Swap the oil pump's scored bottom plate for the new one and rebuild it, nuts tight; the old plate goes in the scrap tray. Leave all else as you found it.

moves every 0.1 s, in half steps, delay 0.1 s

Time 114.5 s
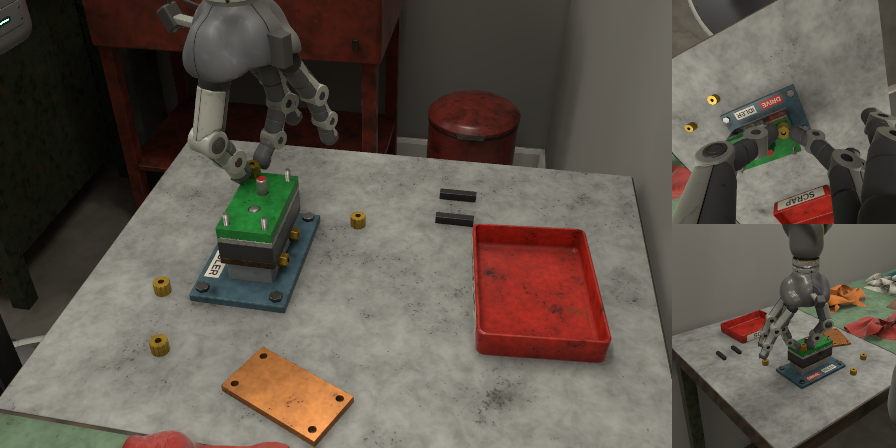C537 R478601420500600500554500584011t500481675i530602673m500516677r470595676e418454418

R500498500500442500500t500502499i500501499m500497499
R500498500500494500500t500499500i500504498m500501500
R500496500500554500500t500498500m500502500
R500494500500596500500t500497500m500503500
R500498500500610500500
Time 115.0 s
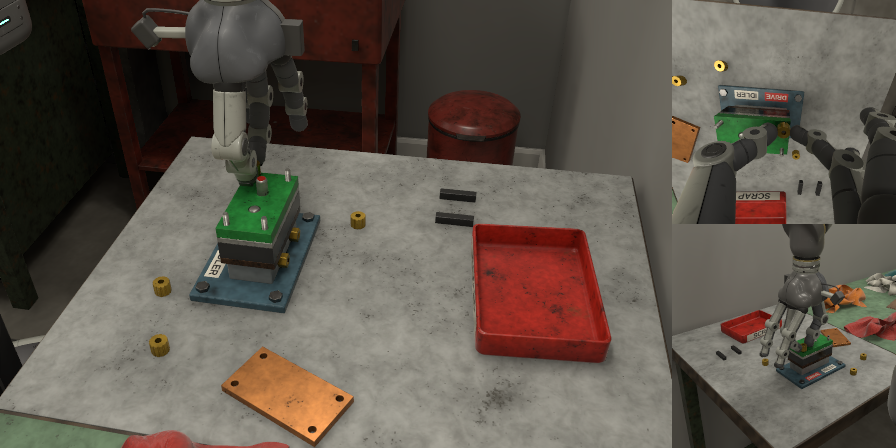C537 R478601420500600500528500596016t500479675i530601673m500518678r470595676e417454416

R500506500500610500500i500502499r500502499
R500506500500608500500t500499500i500512493m500502500r500516492
R500500500500608500500t500502500i500523484m500497500r500530481
R500498500500610500500t500504500m500496500
R500500500500606500500
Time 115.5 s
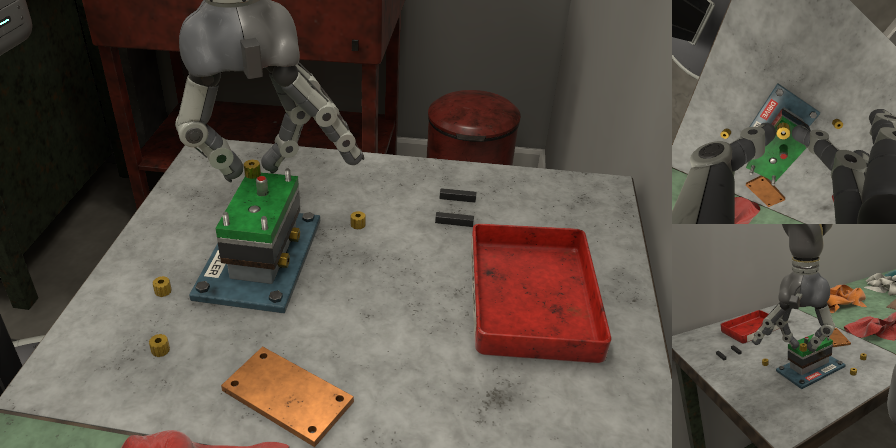C537 R478601420500600500598500522019t500477675i530614666m500520678r470611668e419453424

R500500500500568500500t500501500i500503497m500498499
R500500500500520500500t500504498i500499501m500492497r500498501
R500500498500460500500t500509496i500494505m500486494r500493505
R500500500500410500500t500511496i500493506m500483493r500492506
R500500500500390500500i500492506r500492506
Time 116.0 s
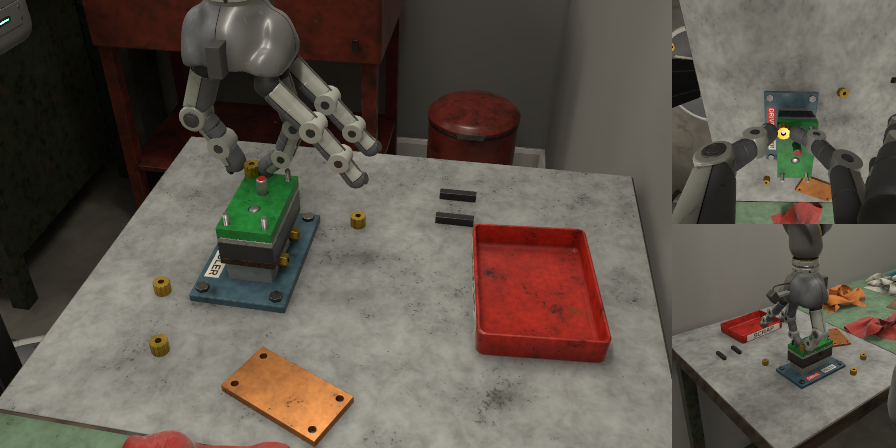C537 R478601420500600500599500484012t500480675i530622659m500516677r470620660e419453427

R500498500500388500500i500492506m500485494r500492506
R500498500500390500500i500492506r500492505
R500500500500392500500i500492505r500492505
R500500500500392500500i500492505r500492505
R500500500500392500500t500509497i500493504m500486495r500492504
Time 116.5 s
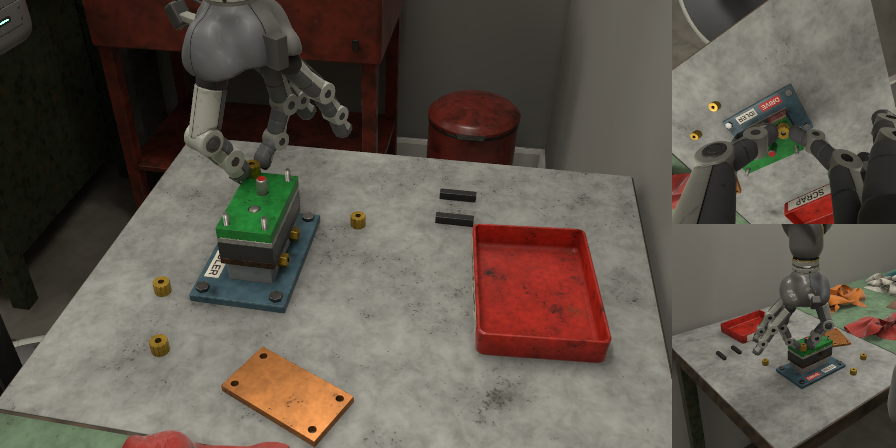C537 R478601420500600499562500578011t500481675i530610669m500515677r470608669e418454419

R500498500500422500500t500504499i500500501m500493498r500499501
R500498500500468500500t500499500i500505497m500501500r500505497
R500496500500524500500t500498500m500501500
R500494500500578500500t500497500m500502500
R500496500500606500500i500501499m500501499
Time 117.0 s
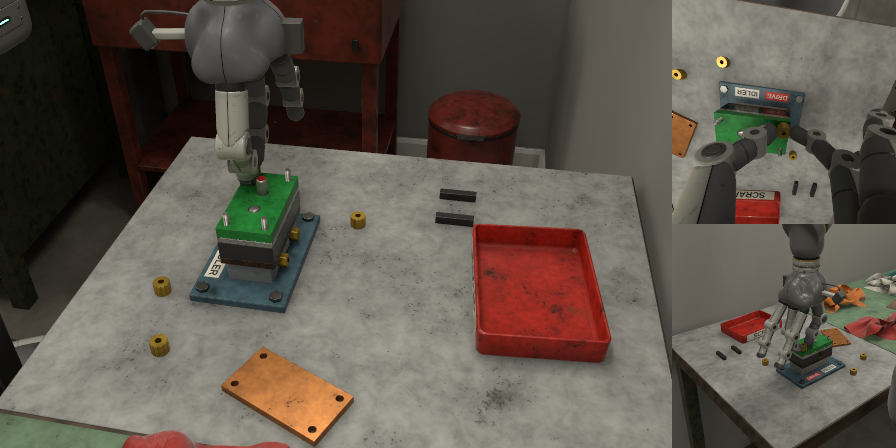C537 R478601420500600500519500598015t500479675i530607671m500518678r470607670e417454415

R500504500500612500500i500501499m500501499
R500506500502610500500t500500499i500501499
R500502498502608500500t500499500i500512492m500502501r500508495
R500500498500608500500t500503501i500523482m500498501r500516488
R500500500500608500500t500503501m500497501
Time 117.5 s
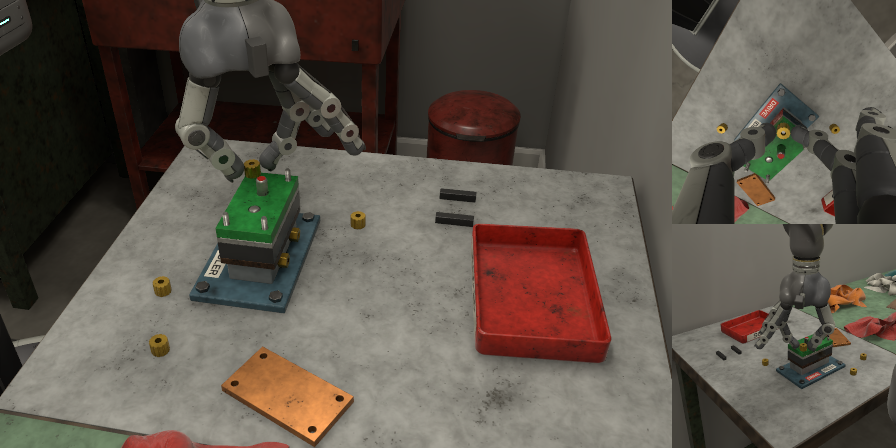C537 R478601420500600500595500532018t500478675i530603673m500519677r470610668e418453423

R500500500500590500500t500504500r500509493
R500500500500548500500t500502499i500508493m500496499r500503498
R500500500500494500500t500506498i500503497m500490496r500495504
R500500500500438500500t500510496i500498501m500484493r500493506
R500500500500404500500t500511496i500494505m500484493r500493506
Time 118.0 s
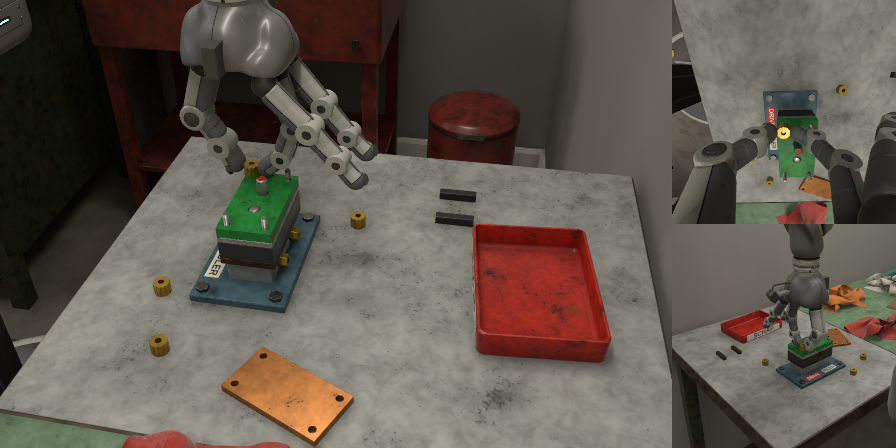C537 R478601420500600500597500475014t500480676i530619662m500517678r470623658e419453427

R500498500500392500500t500511496i500495504m500484494r500492506
R500498500500392500500i500496502r500492506
R500498500500392500500i500497502r500492506
R500498500500392500500i500497502m500484493r500492505
R500500500500392500500i500494504r500492505
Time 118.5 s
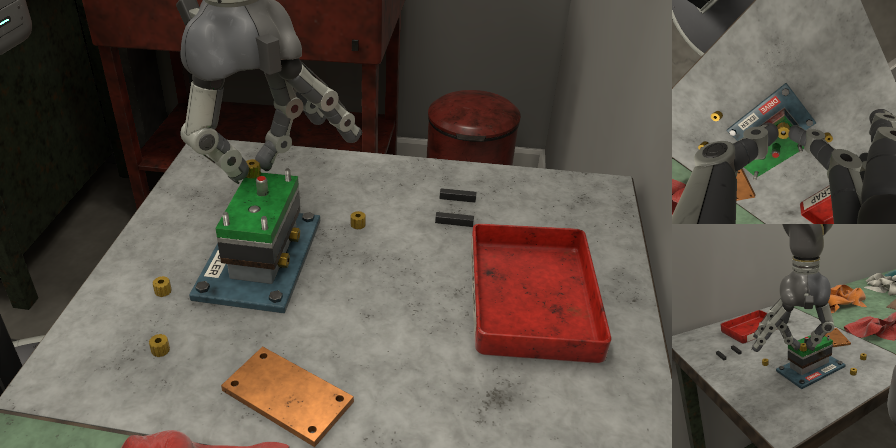C537 R478601420500600500573500568011t500481675i530609669m500515678r470612667e418454420

R498500500500396500500t500508497i500496502m500487495r500496502
R500498500500434500500t500503499i500500499m500495498r500502499
R500496500500484500500t500499500i500504497m500501500r500505497
R500494500500542500500t500498500m500502500
R500494500500590500500t500497500m500503500
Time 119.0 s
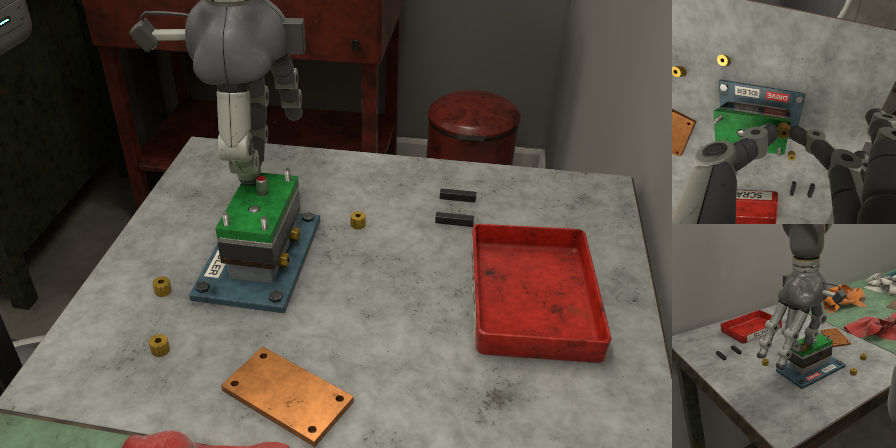C537 R478601420500600500511500599013t500480676i530607670m500517678r470608670e417454414

R500498500500608500500t500497500
R500506500500610500500i500501500
R500506500500610500500i500507495m500502500r500507495
R500502500500608500500t500501500i500515488m500499500r500515488
R500498500500608500500t500505500m500496500
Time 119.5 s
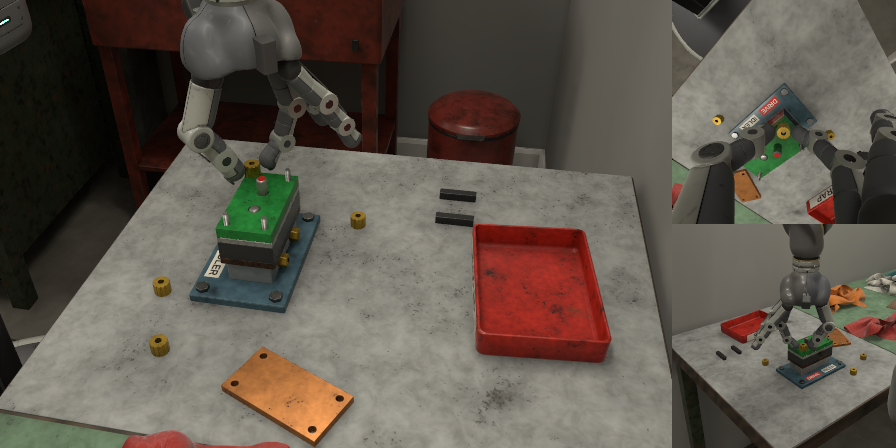C537 R478601420500600500589500546020t500477676i530611668m500520678r470611668e418453422

R500498498500608500500
R500500498500578500500t500501500m500498500
R500500500500532500500t500504498i500498501m500494497r500499501
R500500500500476500500t500508497i500493506m500487495r500493506
R500500502500424500500t500511496i500492506m500483493
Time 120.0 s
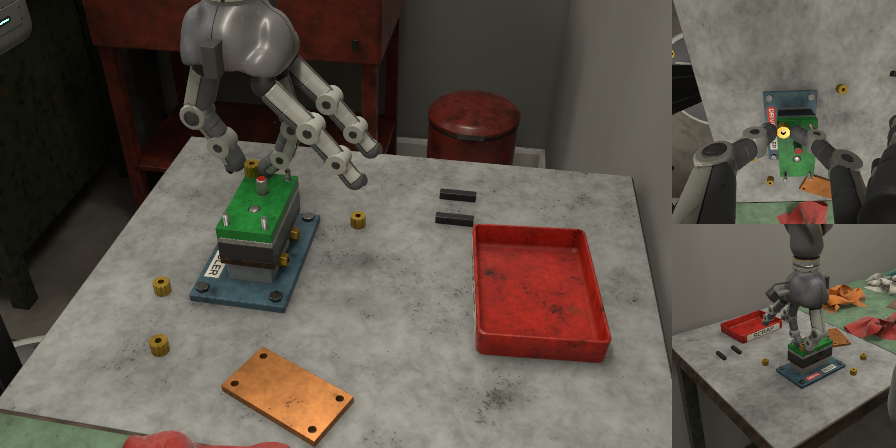C537 R478601420500600500595500470014t500479676i530624658m500517678r470624657e419453428

R500500500500398500500i500492506m500485494r500492506
R498500500500392500500t500511496i500492506m500485494r500492506
R498500500500392500500i500492505r500492506e494502464
R500500500500392500500i500492505m500484494r500492505
R500500500500392500500i500492505r500492505
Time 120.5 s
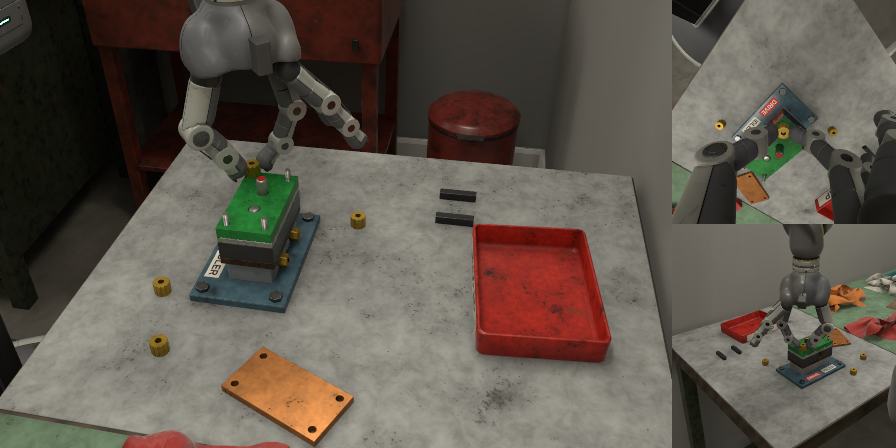C537 R478601420500600500582500557011t500481675i530611667m500515677r470612667e418453420

R498500500500392500500i500492504r500492505
R498500500500406500500i500492504r500492505
R500500500500448500500i500493504r500493504
hold
Ri500495503
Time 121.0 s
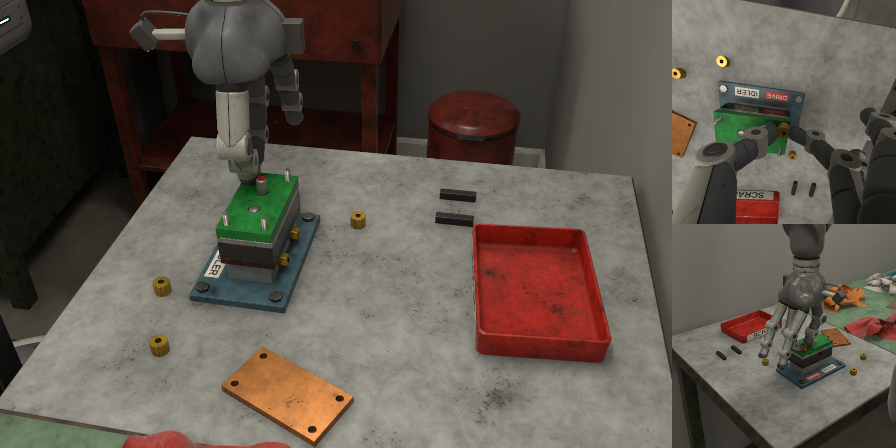C537 R478601420500600500510500599011t500481675i530599673m500515677r470600674e417454413

hold
Rt500507497i500499501m500490496
R500498500t500502499i500502499m500497499
R500498500500514500500t500499500m500501500
R500496500500558500500t500498500m500502500
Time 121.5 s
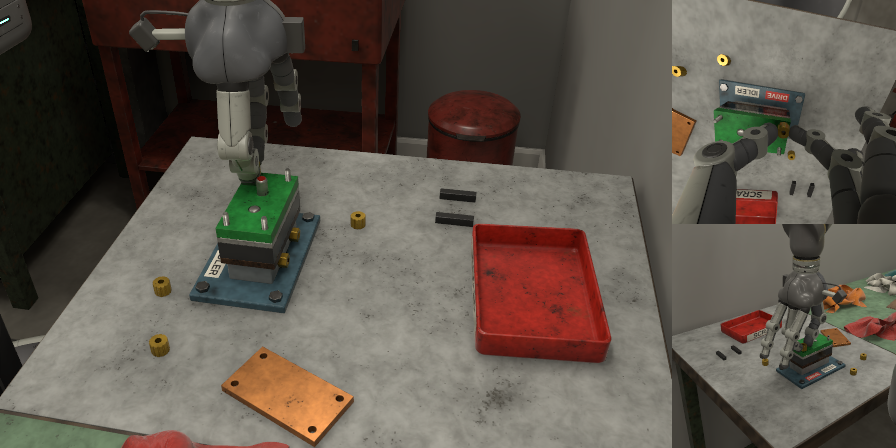C537 R478601420500600500512500599013t500480675i530596676m500516678r470598675e417454413

R500494500500598500500t500497500m500503500
R500500500500610500500t500497500
R500506500500608500500
R500504500500608500500t500499500i500513493m500502500r500513492
R500500500500608500500t500504500i500527482m500497500r500526482
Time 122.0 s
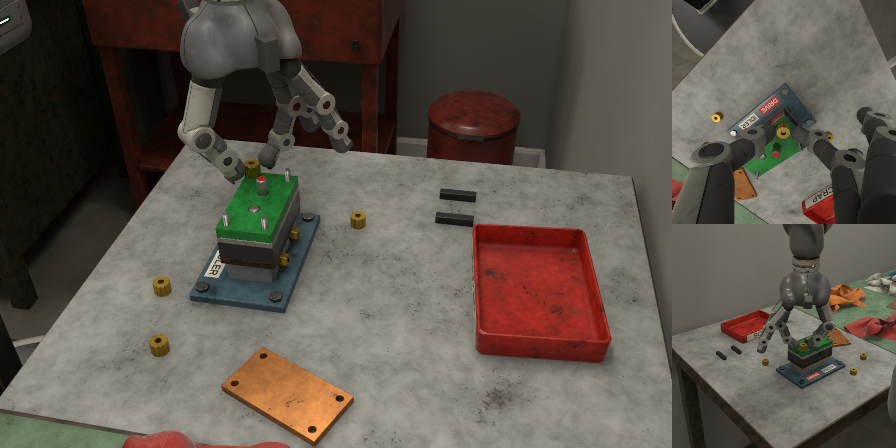C537 R478601420500600500587500550020t500477676i530598675m500520678r470599675e418453420

R500500500500608500500r500524483
R500500500500602500500t500504500
R500500500500566500500m500496499r500504496
Rt500506498i500496503m500490496r500496503
R500498500500502500500t500510496i500493506m500484493r500493506
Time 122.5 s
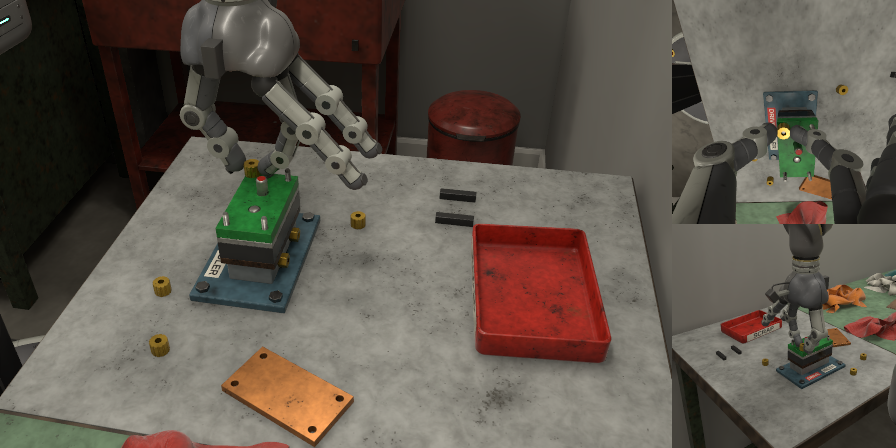C537 R478601420500600500595500470014t500480676i530624658m500517678r470623658e419453427

R500496500500498500500i500492506m500484493r500492506
R500494500500484500500t500511496i500492506m500484494r500492506
R500496500500466500500i500492506r500492506
R500496500500456500500i500492505r500492505
R500496500500450500500t500511496i500492505m500484493r500492505
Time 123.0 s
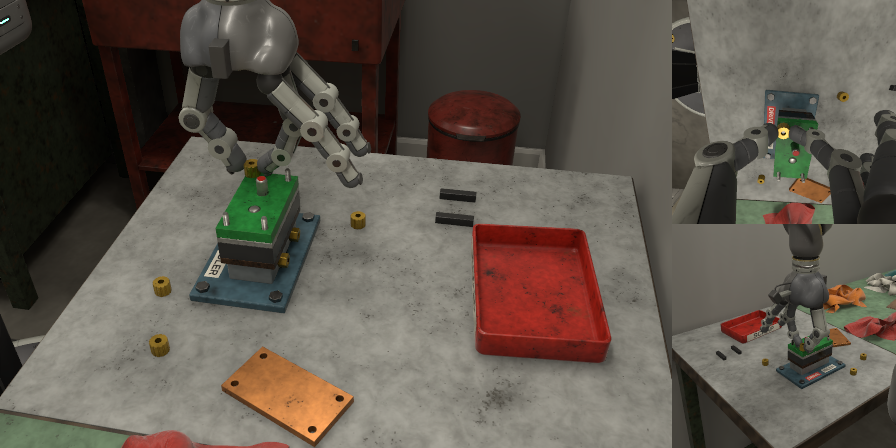C537 R478601420500600500599500487011t500481675i530612667m500516678r470612667e419453426

R500496500500434500500i500492505r500492505
R500496500500418500500i500492505r500492505
R500496500500412500500i500492504r500492504
R498498500500410500500i500493503r500493503
R498500500500410500500
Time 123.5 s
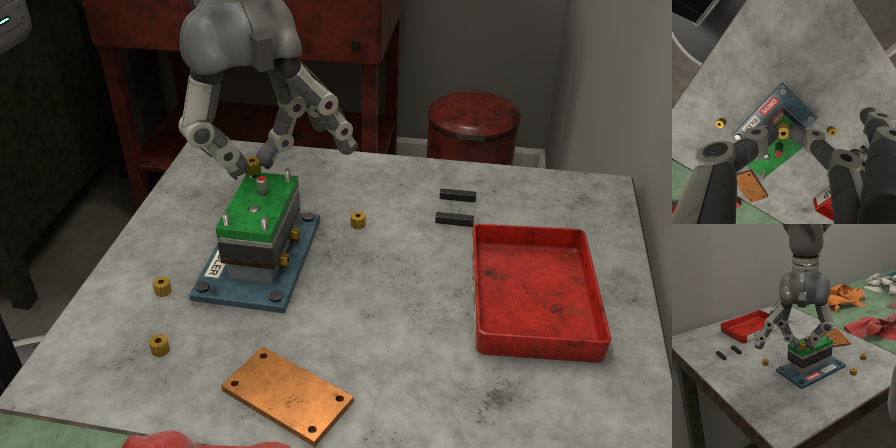C537 R478600420500600500583500556011t500481675i530599674m500516677r470599674e418453421

R500500500500408500500i500497502r500497502
R500500500500408500500
R498498500500414500500
R498490500500446500500
R500478500500482500500
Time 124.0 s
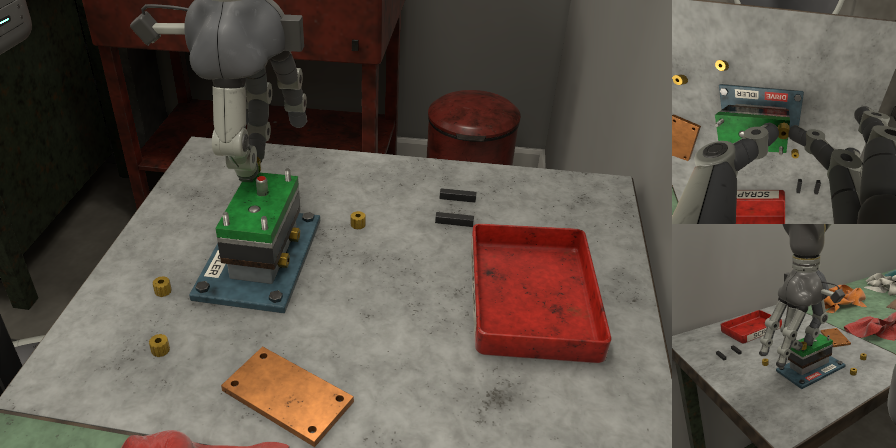C537 R478600420500600500513500599011t500481675i530595676m500516677r470595676e416454415

R500462500
R500450502500504500500
R497458513500530502500
R494476528500560502500
R493502534500574500500
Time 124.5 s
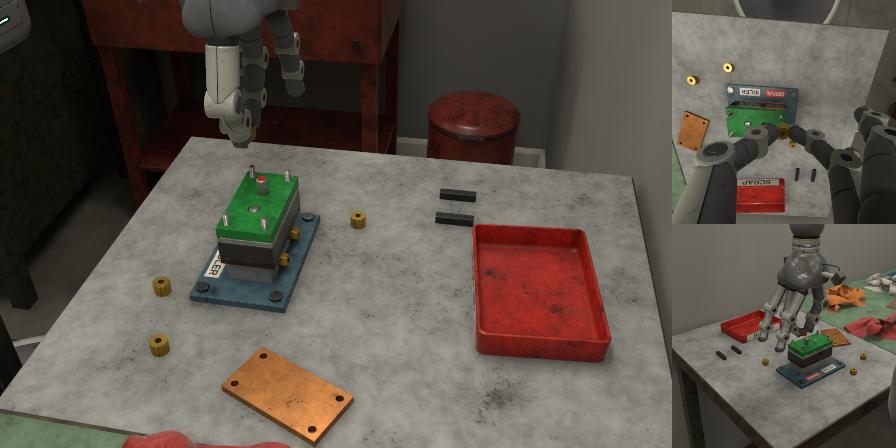C537 R478590422500600500526500597011t500481675i530595677m500516677r470595677e409450418

R492526537500578500500
R492540537500578500500
R494552536500576500500
R491562535500574500500
R493568530502568500500
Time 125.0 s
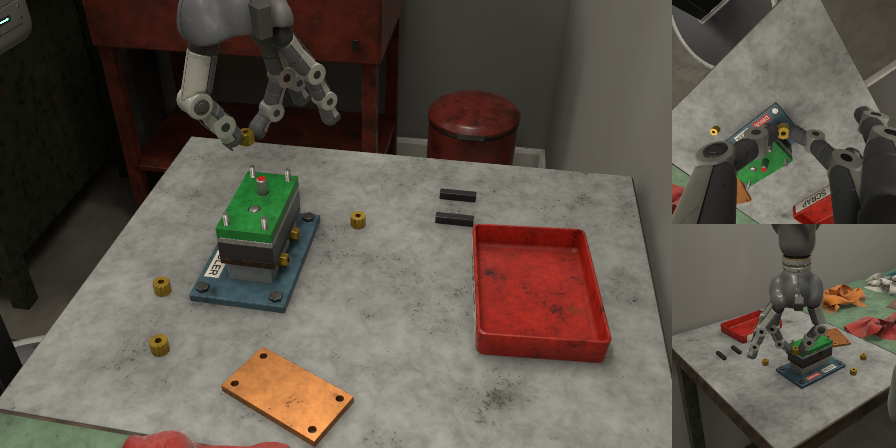C537 R476599433500600499584501554011t500481675i530595677m500516677r470595677e415451425

R496574526502556498500
R496572519500540498500
R496562511500522500500
R499546504500510500500
R500528500
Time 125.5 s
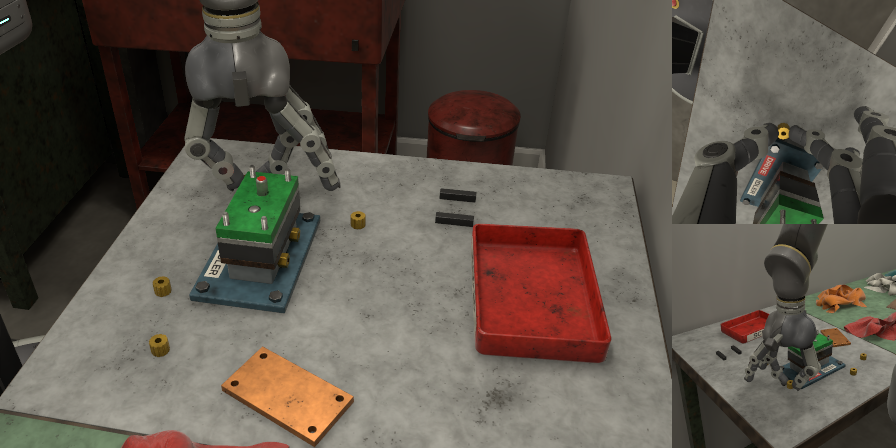C537 R474618438499600500599501516011t500481675i530595677m500516677r470595677e431460430

R500514500t500506498m500491497
R500506500t500501500m500499500
Rt500499500m500501500
Rt500497500m500502500
Rt500496500m500503500
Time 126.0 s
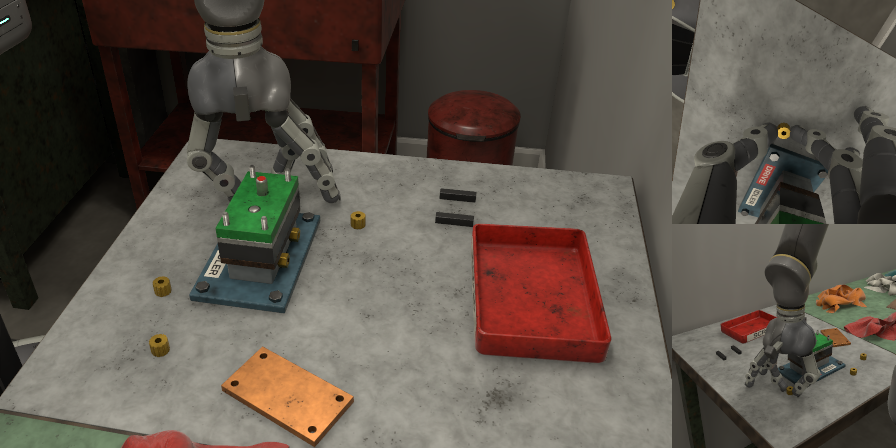C537 R474621438500600500599500516015t500480676i530595677m500518678r470595677e434462431

Rt500496500m500503500
Rt500496500
hold
Rt500499500
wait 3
R500484500
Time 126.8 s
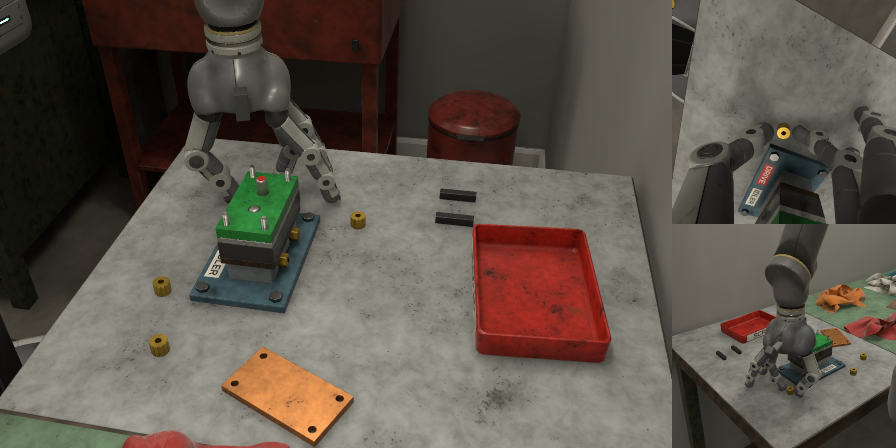C537 R474621438500600500599500516022t500475676i530595677m500521678r470595677e434462431

R500468500
R498458500i500514492m500502500r500514492
R498460500i500517491r500521488
R500476498i500516490r500522486
Ri500514490r500514490
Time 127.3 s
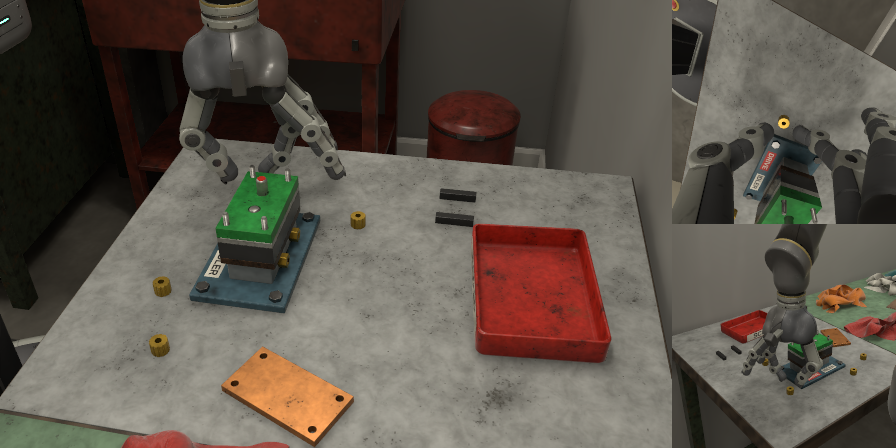C537 R474613438500600500599500516024t500475676i530606671m500522678r470607670e428457430

Ri500511491
Ri500513489r500505496
Rt500499500i500504496m500501500
Rt500490504i500496503m500510503r500498501
Rt500468507i500490508m500527505r500487509
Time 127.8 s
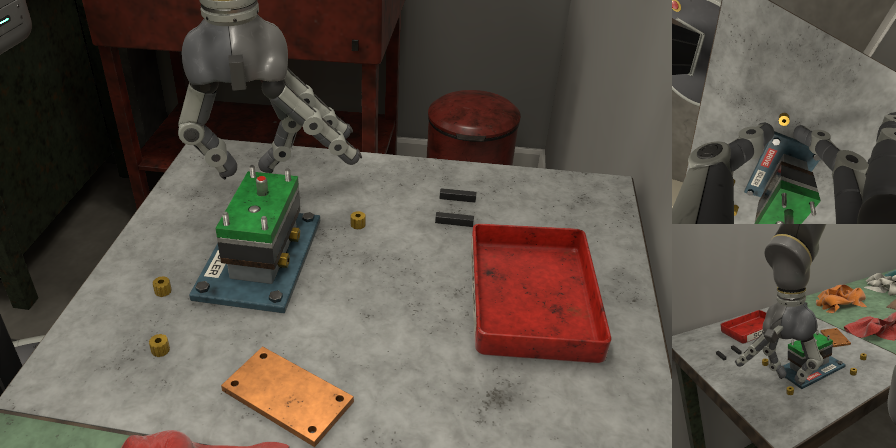C537 R474612438500600500599500516025t500475676i530620661m500523678r470621660e427457430

Rt500447504i500482511m500550504r500477515
Rt500444497i500479511m500550499r500475514
Ri500483507m500535495r500481509
Rt500478493m500521494
hold
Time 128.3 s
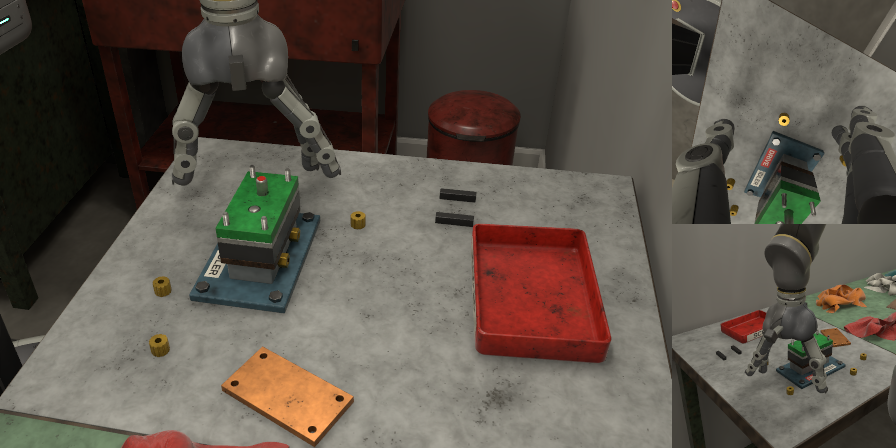C537 R474613438500600500599500516139t500417680i530592680m500579682r470594677e427457430

hold
R500492500t500502499i500497500m500497500r500495501
R500484500t500511499i500488500m500488499r500487500
R500478500t500511500i500488500m500489500r500488500
R500474498t500510499i500489499m500490499r500489499
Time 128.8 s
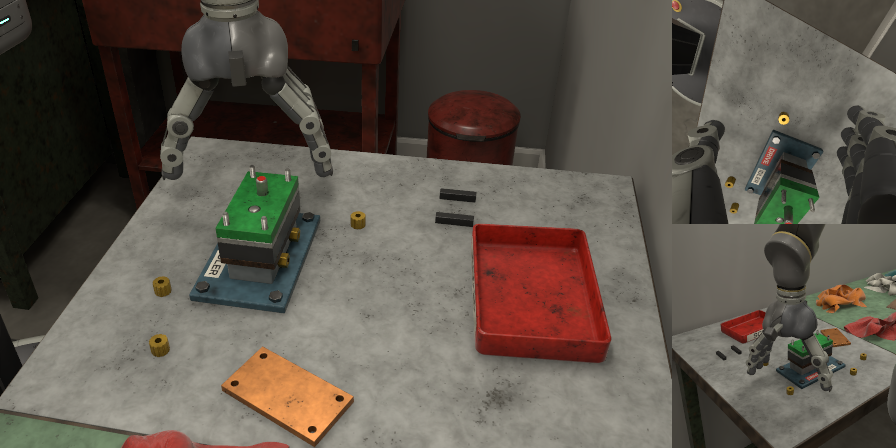C537 R474611438500600500599500516147t500413676i530585679m500583679r470584679e426456430

R501470496500502500500t500507500i500489500m500489500r500489500
R501464494t500507500i500488500m500489500r500488500
R501458487500504500500t500506500i500488500m500488500r500488500
R504454483500506500500t500507500i500488500m500488500r500488500
R507452476500510500500t500508499i500488500m500488500r500488500
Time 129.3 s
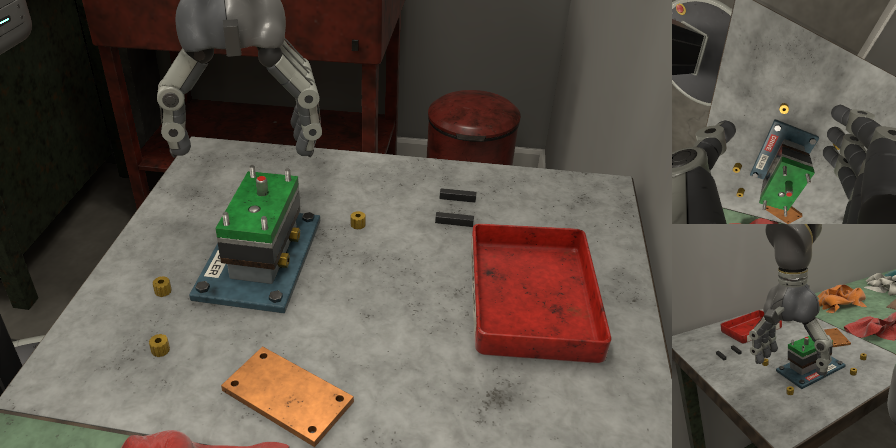C537 R475601436500600500599500514116t500426676i530565678m500566678r470565678e418452430

R507452468500512500500t500509499i500488500m500488500r500488500
R509458457500516500500t500509500i500489500m500489500r500489500
R511464448500518502500t500510500i500495500m500495500r500495500
R512476444500520502500t500511500i500496500m500496500r500496500
R513488442500522500500t500511500
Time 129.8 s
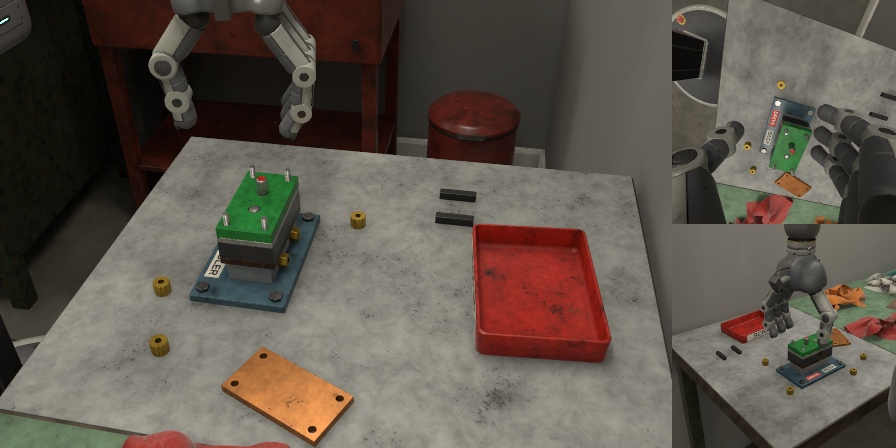C537 R477589426500600500600500501088t500438676i530549678m500549678r470549678e409448429

R512504442500520500500t500504500i500499500m500499500r500499500
R513516448500518500500t500506500i500495500m500495500r500495500
R509530459500516500500t500503500i500499500m500499500r500499500
R506536470498512500500t500505500
R502536481498506500500t500510499i500496499m500496499r500496499
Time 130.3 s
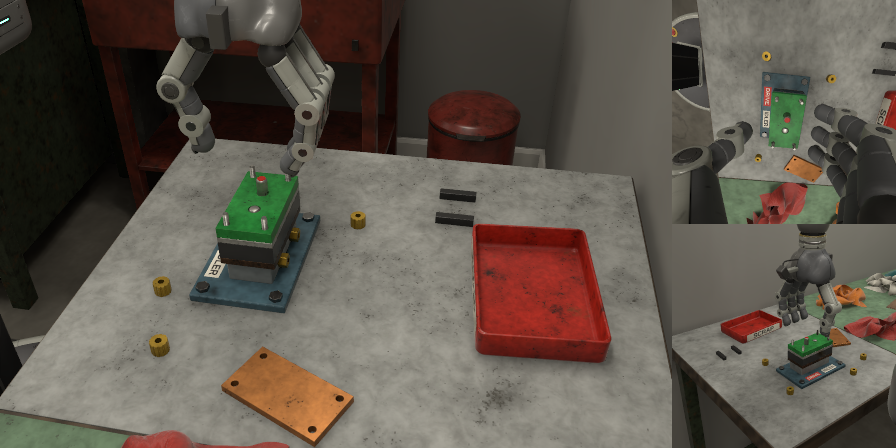C537 R480591411500600501598500482074t500448676i530545678m500546678r470545678e413450423

R502532489500504498500t500502500i500501500m500501500r500501500
R503528495500502498500
R500528498t500498500
R500534500m500501500
R500542500
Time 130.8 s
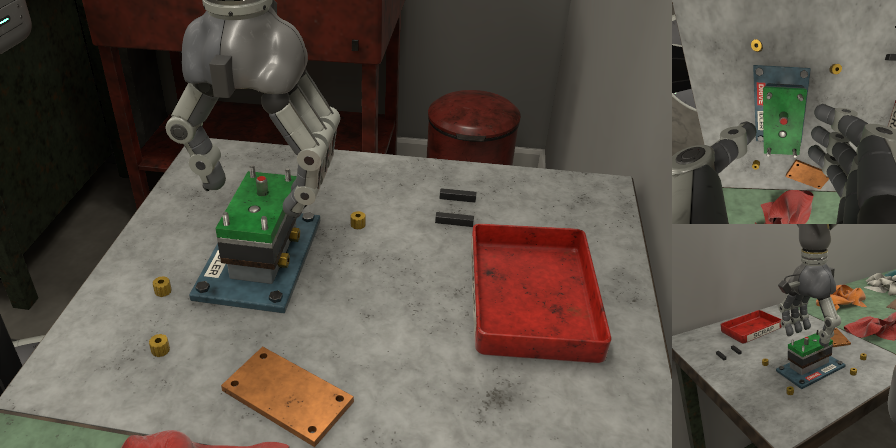C537 R481600408500600500598500479071t500452676i530546678m500546678r470546678e420454421

R500536500
R500524500
R498512500
hold
hold
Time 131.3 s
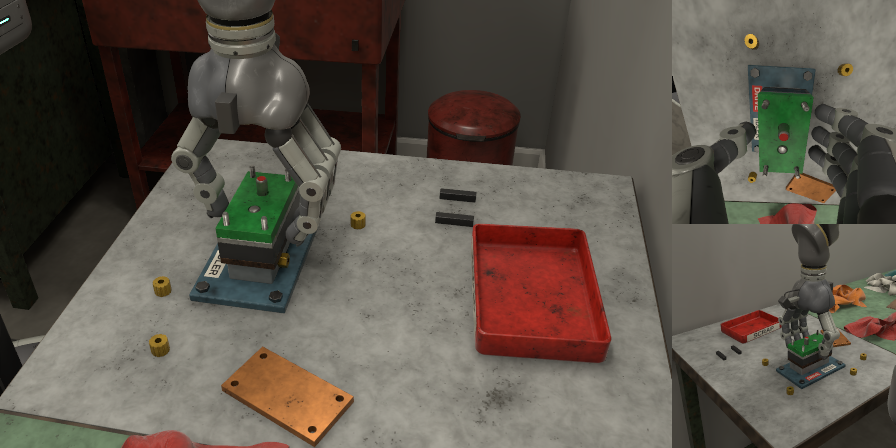C537 R481609408500600500598500479071t500452676i530546678m500546678r470546678e426458419

Rt500504500i500496500m500496500r500496500
Rt500505500i500495500m500495500r500495500
Rt500505500i500495500m500495500r500495500
Rt500505500i500495500m500495500r500495500
Rt500505500i500495500m500495500r500495500
Rt500505500i500495500m500495500r500495500
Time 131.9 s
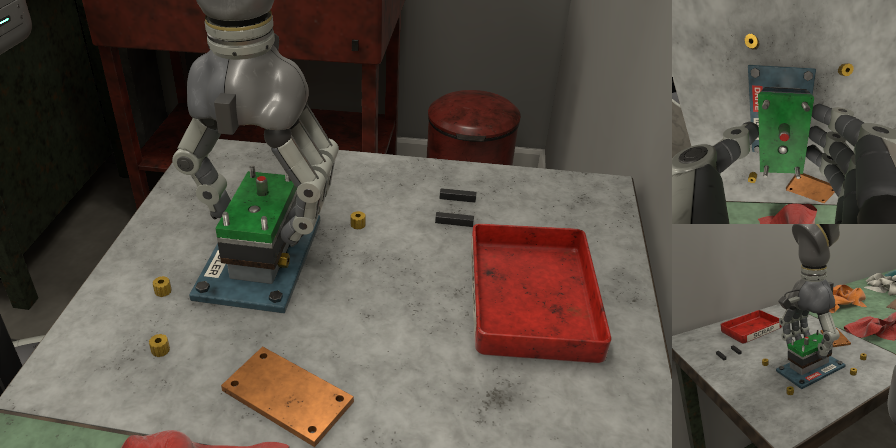C537 R481609408500600500598500479061t500456676i530541678m500541678r470541678e426458419

Rt500505500i500495500m500495500r500495500
Rt500499500i500499500m500499500r500499500
Rt500511498i500495499m500495499r500495499
Rt500523494i500489498m500489498r500489498
Rt500532489i500484496m500484496r500484496
Rt500530490i500484496m500484496r500483496
Rt500531490i500482496m500482496r500482496
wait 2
R500488500
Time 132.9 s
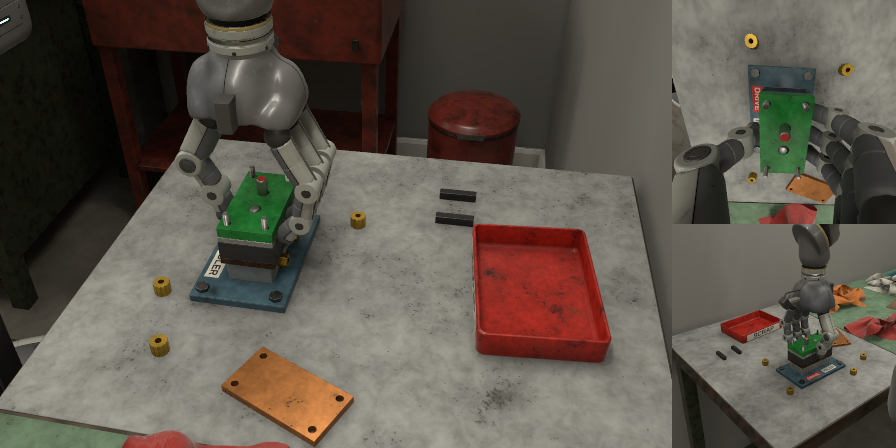C537 R481609408500600500598500479051t500462675i530537678m500537678r470537678e426458419

R500476500
R500460500
R500444500
R500438500
R504442501
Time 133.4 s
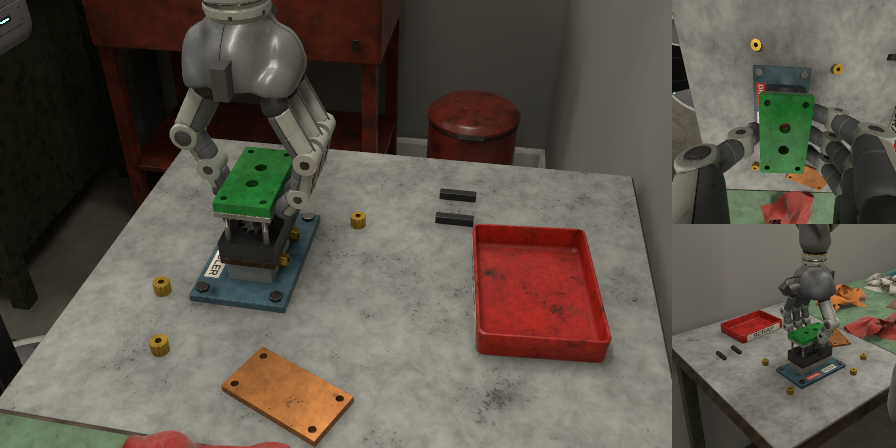C537 R481599408500600500598500479051t500462675i530537678m500537678r470537678e420454421

R522456507
R545470517
R570486527
R586502534e554532496
R592514535
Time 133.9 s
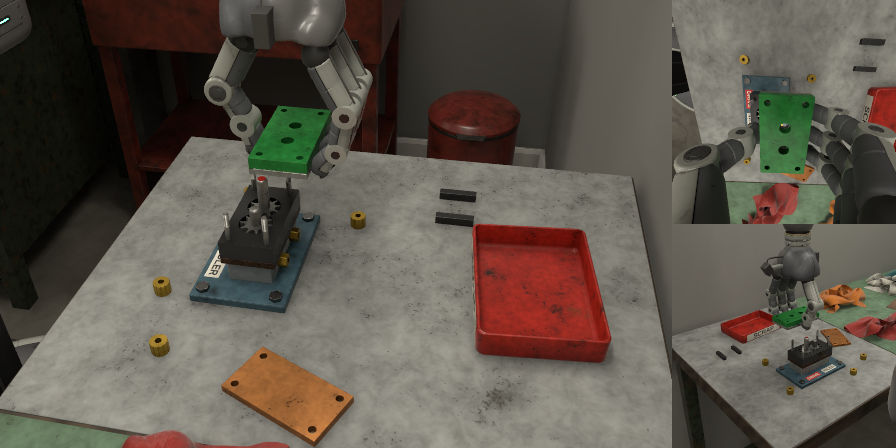C537 R493591413500600500598500479051t500462675i530537678m500537678r470537678e419453423

R594520534
R592526537
R590532535
R589536533
R585540532
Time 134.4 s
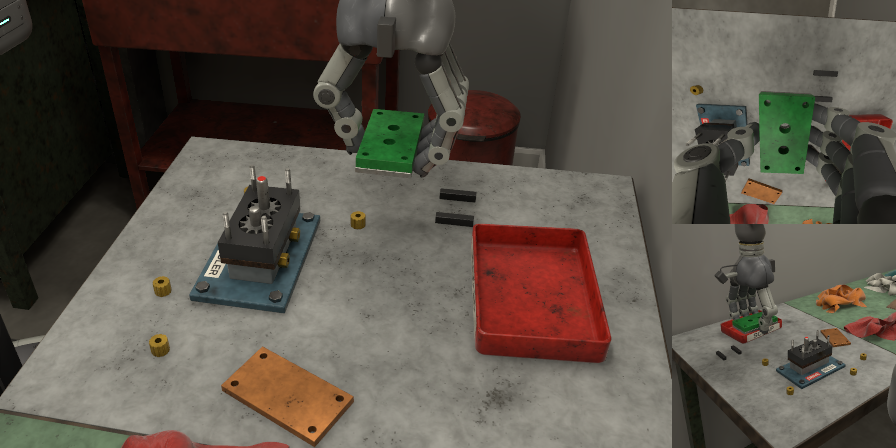C537 R518599423499600500598501479051t500462675i530537678m500537678r470537678e439467424

R576546528
R565550524
R544550515
R524546507
R509540502
